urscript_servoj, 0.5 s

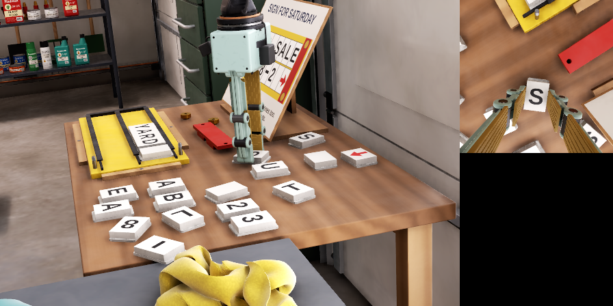R joints 1 54 84 0 42 -144, 932 -21 31, 0 0 -100, 61 79 0, 44. Torso joints 69. Camera 587 -1341 456, 21 93 -30, 96 -25 -9
servoj([0.0248, 0.9487, 1.4607, 0.0062, 0.7331, -2.5129])
rq_move(191)
set_torso([0.069])

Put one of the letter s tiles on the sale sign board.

servoj([0.0255, 0.9275, 1.4615, 0.0061, 0.7533, -2.4960])
rq_move(206)
